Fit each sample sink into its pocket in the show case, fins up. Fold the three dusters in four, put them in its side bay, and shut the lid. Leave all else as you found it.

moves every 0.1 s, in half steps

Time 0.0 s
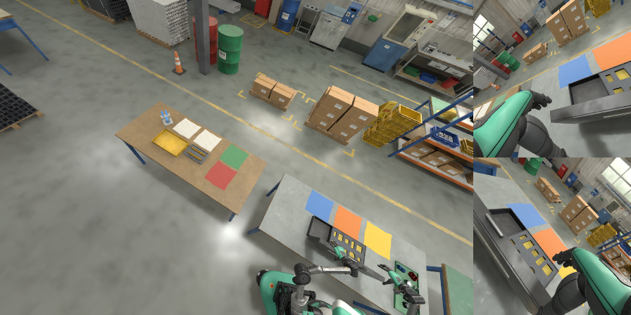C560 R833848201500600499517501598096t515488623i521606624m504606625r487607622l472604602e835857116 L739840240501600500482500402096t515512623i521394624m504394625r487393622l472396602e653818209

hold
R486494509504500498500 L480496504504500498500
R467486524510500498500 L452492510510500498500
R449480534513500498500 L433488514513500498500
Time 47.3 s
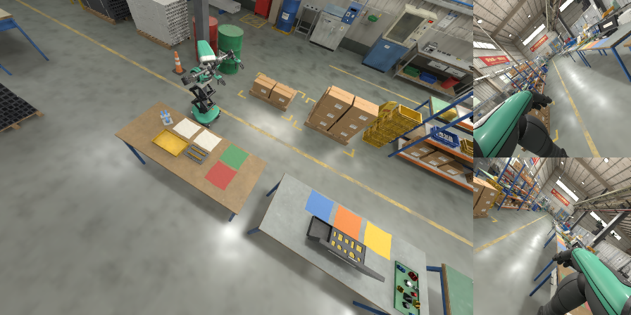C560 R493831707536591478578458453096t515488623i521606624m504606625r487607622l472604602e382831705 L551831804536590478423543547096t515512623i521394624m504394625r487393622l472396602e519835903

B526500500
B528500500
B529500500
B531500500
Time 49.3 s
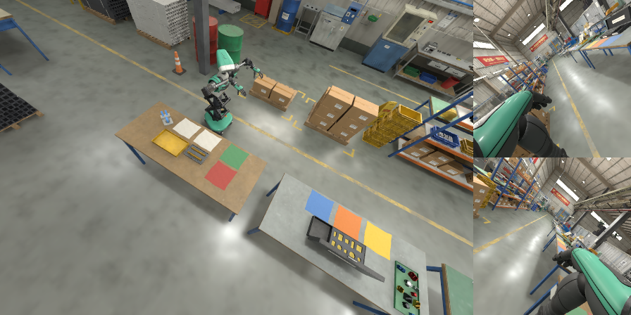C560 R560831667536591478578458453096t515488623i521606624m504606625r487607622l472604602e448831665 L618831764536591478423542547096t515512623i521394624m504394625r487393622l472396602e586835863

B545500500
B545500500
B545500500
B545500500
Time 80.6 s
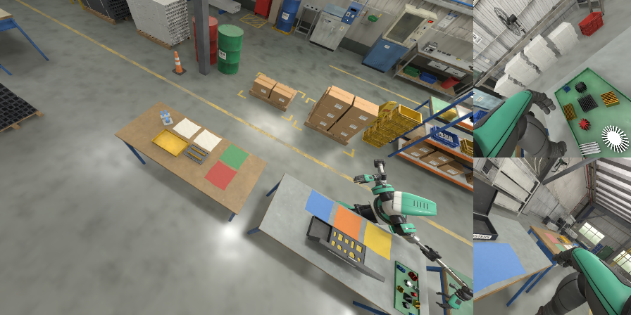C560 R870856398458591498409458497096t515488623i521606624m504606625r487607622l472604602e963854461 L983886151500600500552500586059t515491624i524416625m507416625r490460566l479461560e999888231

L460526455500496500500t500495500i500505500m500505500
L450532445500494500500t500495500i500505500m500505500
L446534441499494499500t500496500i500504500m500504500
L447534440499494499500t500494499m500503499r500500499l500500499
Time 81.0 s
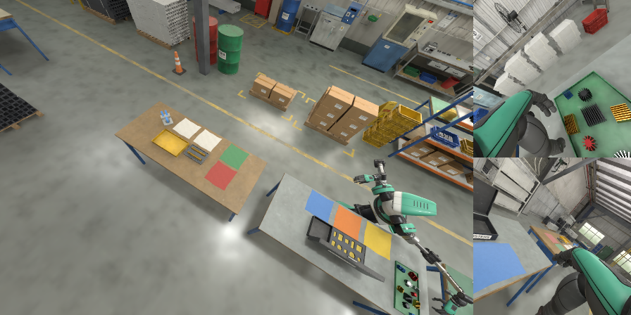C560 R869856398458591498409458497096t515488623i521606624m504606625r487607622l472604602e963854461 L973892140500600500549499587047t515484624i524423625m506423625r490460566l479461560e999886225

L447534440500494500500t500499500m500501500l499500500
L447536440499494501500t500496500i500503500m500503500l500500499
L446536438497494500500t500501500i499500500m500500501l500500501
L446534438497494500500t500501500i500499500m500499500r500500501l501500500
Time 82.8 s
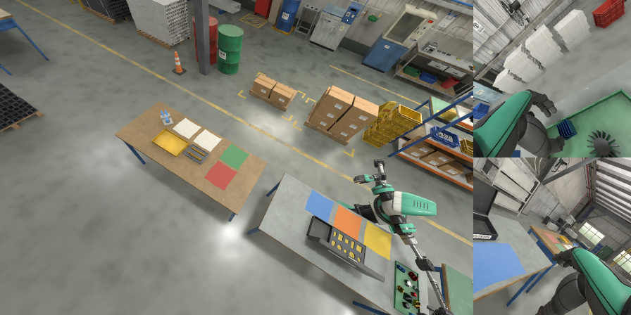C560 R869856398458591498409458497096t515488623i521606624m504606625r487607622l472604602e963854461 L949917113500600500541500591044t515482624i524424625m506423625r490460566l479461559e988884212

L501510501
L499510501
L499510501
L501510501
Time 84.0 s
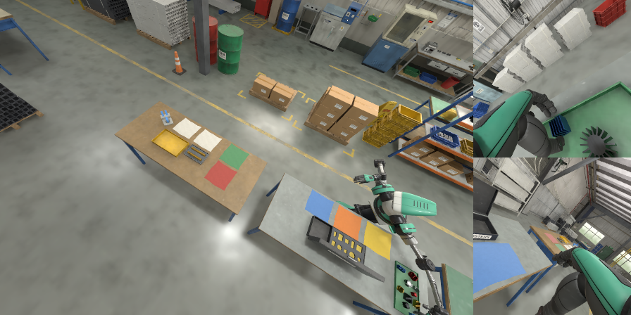C560 R869856398458591498409458497096t515488623i521606624m504606625r487607622l472604602e963854461 L949924113500600500541500591044t515482624i524424625m506423625r490460566l479461559e991885213

L501508501
L500504500
hold
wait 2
Lt500495500i500505500m500505500
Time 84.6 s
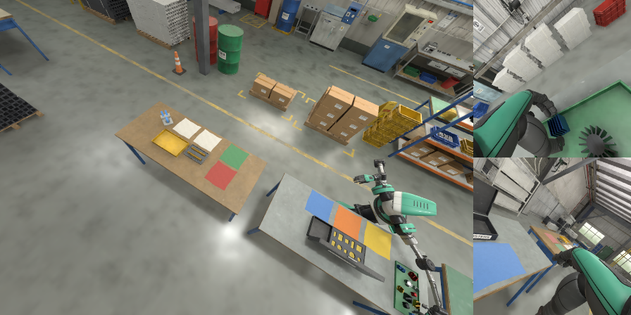C560 R869856398458591498409458497096t515488623i521606624m504606625r487607622l472604602e963854461 L949926113500600500541500591044t515482624i524424625m506423625r490460566l479461559e991885213

hold
Li500505500m500502500
Lt500496500i500505500m500500499
Li500505500
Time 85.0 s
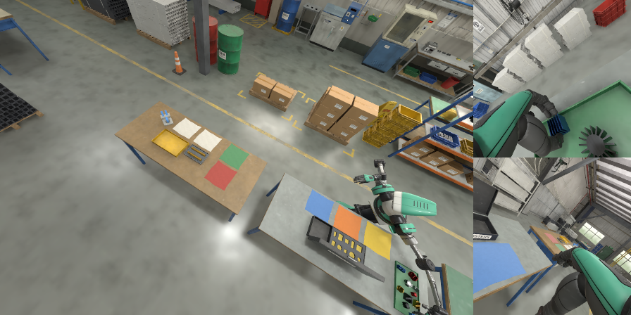C560 R869856398458591498409458497096t515488623i521606624m504606625r487607622l472604602e963854461 L949926113500600500541500591035t515477624i524430625m507425625r490460566l479461559e991885213

Lt500496500i500502500
Lt500496500i500500499
Lt500496500
Lt500496500m500499501
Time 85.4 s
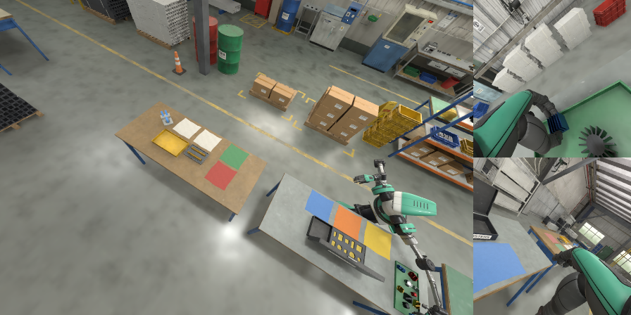C560 R869856398458591498409458497096t515488623i521606624m504606625r487607622l472604602e963854461 L949926113500600500541500591031t515473624i524430625m507425625r490460566l479461559e991885213

Lt500501500i500499500
Lt500495499i499503500m500503500r500500499
Lt501487496i499507499m500506498r500500497l500500498
Lt502481494i499510498m499509497
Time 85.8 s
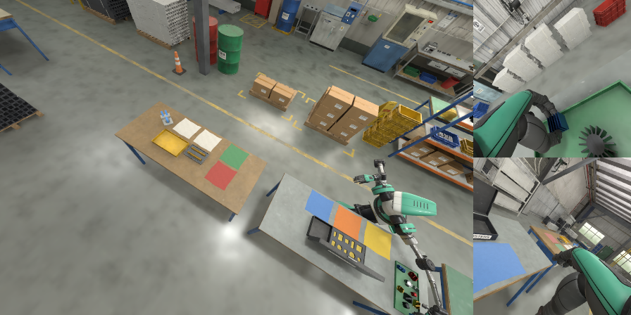C560 R869856398458591498409458497096t515488623i521606624m504606625r487607622l472604602e963854461 L949925113500600500541500591027t515470624i524430625m507427625r490460565l479461559e991885213

Li499510498r500500497l501500497
Li499511497m500507498r500500497
Lr500500497l501499497
Lr500500497
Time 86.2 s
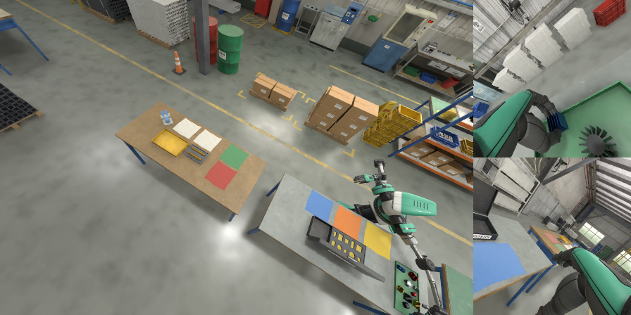C560 R869856398458591498409458497096t515488623i521606624m504606625r487607622l472604602e963854461 L949926113500600500541500591025t515469623i524430625m507428624r490460561l479461555e991885213

Lr500500497l500500498
Ll500500498
L501492501r500499497l500500498
L501472501
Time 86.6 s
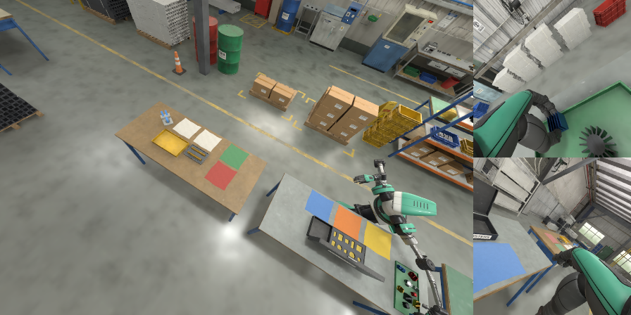C560 R869856398458591498409458497096t515488623i521606624m504606625r487607622l472604602e963854461 L950924113500600500541500591025t515469624i524430625m507428624r491459558l479460552e991885213

L500450503
L497428509r499499499l500499499
L494426519
L484440535501502501500
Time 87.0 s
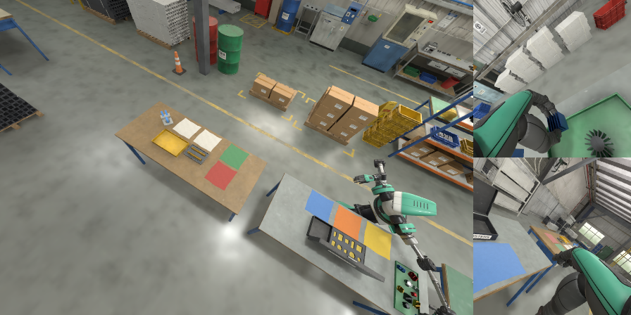C560 R869856398458591498409458497096t515488623i521606624m504606625r487607622l472604602e963854461 L948910116500600500541500591025t515469624i524430625m507428624r490458557l479459551e991883213

L476460552r500498499l500499499e537504507
L467478568500504500500e550512514
L460490578500504500500e550514517
L456496585501504499500e542512517
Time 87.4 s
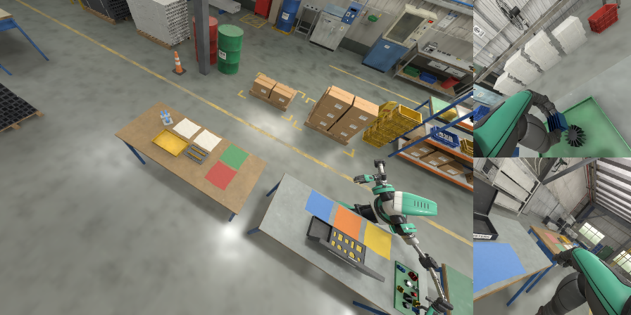C560 R870856398458591498409458497096t515488623i521606624m504606625r487607622l472604602e963854461 L941906131500600499543501590025t515469624i524430625m507428624r490457556l478458550e999885216

L453494585501504501500
L456496585503504500500
L458494584503504500500
L458496584501504501500
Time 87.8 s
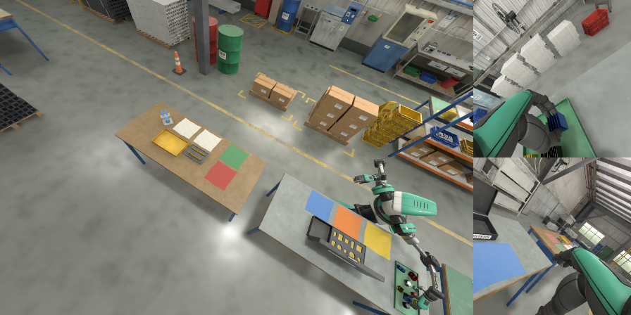C560 R870856398458591498409458497096t515488623i521606624m504606625r487607622l472604602e963854461 L932904150500600499546501589025t515469624i524430625m507428624r490457556l478458550e999885219

L456496585501504501500
L456496585503504500500
L453494585503506500500e499504499
L455494584e491504495
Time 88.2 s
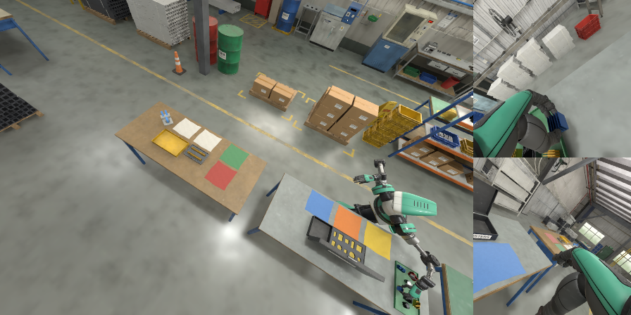C560 R869856398458591498409458497096t515488623i521606624m504606625r487607622l472604602e963854461 L922903168500600500549501587025t515469624i524430625m507428624r490457556l478458550e999885219

L455494584500504500500e491500495
L456494585500504500500e487496493
L453494582503504500500e476500488
L450494577503504500500
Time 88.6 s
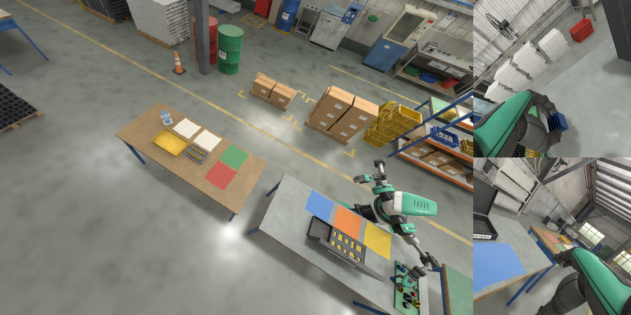C560 R869856398458591498409458497096t515488623i521606624m504606625r487607622l472604602e964854461 L912902186500600500551500586025t515469624i524430625m507428624r490457556l478458550e999885218

L443496573
L436498566
L429498562
L426498559
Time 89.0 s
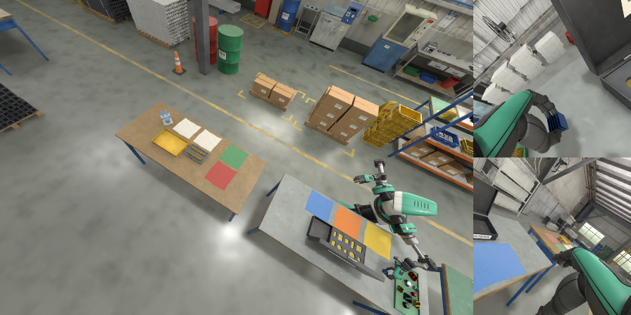C560 R869856398458591498409458497096t515488623i521606624m504606625r487607622l472604602e964854461 L898902200500600500552500586025t515469624i524430625m507428624r490457556l478458550e994883213

L424500558
L426500556
L427498558
L426498559
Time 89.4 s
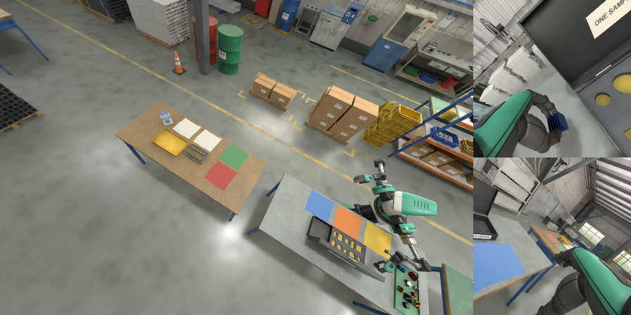C560 R869856398458591498409458497096t515488623i521606624m504606625r487607622l472604602e964854461 L882902213500600501552500586025t515469624i524430625m507428624r490457556l478458550e975882211

L424500558
L424500555499500501500
L422500551
L420500548499498501500e410492526
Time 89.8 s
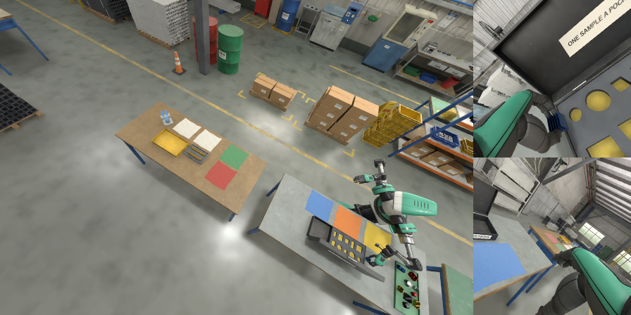C560 R869856398458591498409458497096t515488623i521606624m504606625r487607622l472604602e964854461 L865902224500600500551500586025t515469624i524430625m507428624r490457556l478458550e955882214

L417500542499496501500
L415498538499494501500
L415502535500494500500
L413502534499494501500
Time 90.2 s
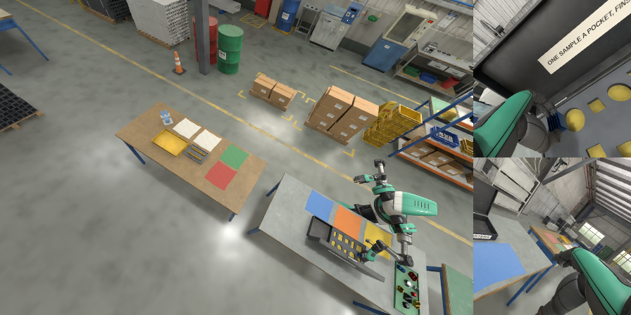C560 R869856398458591498409458497096t515488623i521606624m504606625r487607622l472604602e964854461 L847902233500600500548500588025t515469624i524430625m507428624r490457556l478458550e936881222

L412502533499494501500
L415502533499494501500e423486565
L427510528499494501500e441488557
L451526517
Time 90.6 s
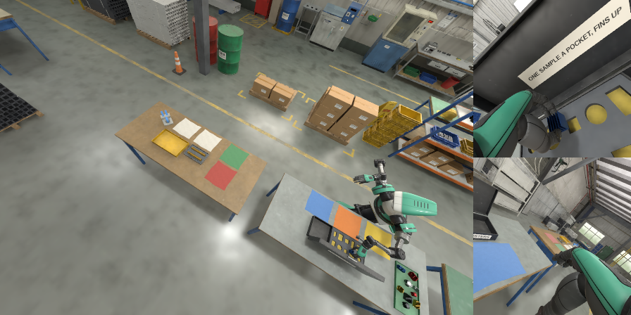C560 R869856398458591498409458497096t515488623i521606624m504606625r487607622l472604602e964854461 L830904239500600499543500590025t515469624i524430625m507428624r490457556l478458550e920879235

L475538507499498501500
L492538500
L500528500500500503500
hold
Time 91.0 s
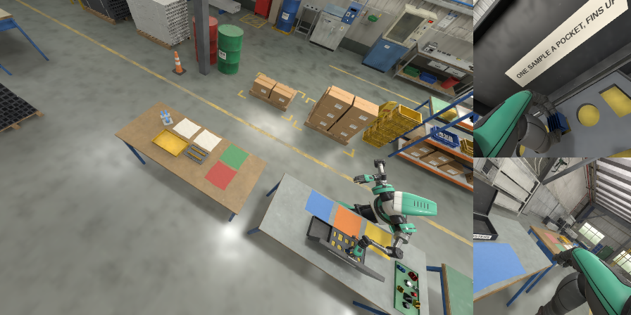C560 R869856398458591498409458497096t515488623i521606624m504606625r487607622l472604602e964854461 L828912240499600499543501590025t515469624i524430625m507428624r490457556l478458550e919882237

hold
L500498500t503484495i498511497
hold
L500500500
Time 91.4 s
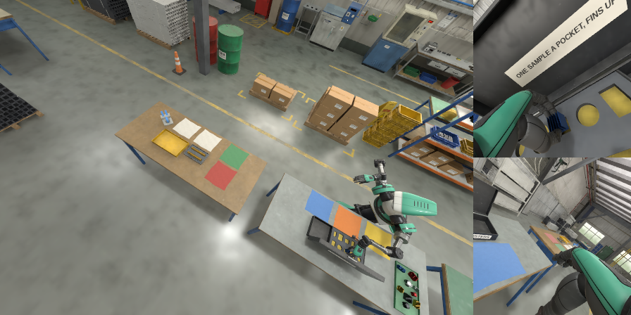C560 R869856398458591498409458497096t515488623i521606624m504606625r487607622l472604602e964854461 L828912240499600499543501590025t516469624i523430625m507429624r490457556l478458550e919882237

L501504501499498499500
L503506503
L501506501
L500506500
